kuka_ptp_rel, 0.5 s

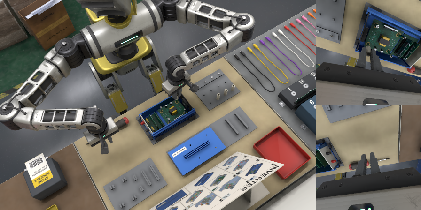R joints 91 64 -84 122 -86 96 -125, 368 -250 120, 0 0 -100, 5 -100 0, 11. L joints 95 35 -95 128 -88 86 -77, 312 88 86, 1 0 -100, 18 -98 0, 13. Torso joints 340. Base. Camera 835 -209 1155, -43 17 -89, 48 87 -7

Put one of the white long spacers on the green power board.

L: PTP_REL {A1 -2.45, A2 -0.17, A3 -2.11, A4 -0.10, A5 -3.75, A6 -1.55, A7 0.28}
L: GRIP(0.3)
